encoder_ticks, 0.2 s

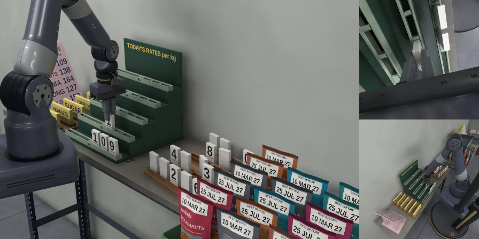R joints -32 30 113 1 36 104, 343 176 113, 0 1 -100, -96 -29 0, 11. Torso joints 498. Base. Camera -165 -1448 762, 40 84 -37, 90 -43 -2
1689,2388,3339,2056,2463,3235,11,498,0,0,2048

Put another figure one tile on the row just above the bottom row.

1689,2390,3340,2055,2460,3235,26,498,0,0,2048
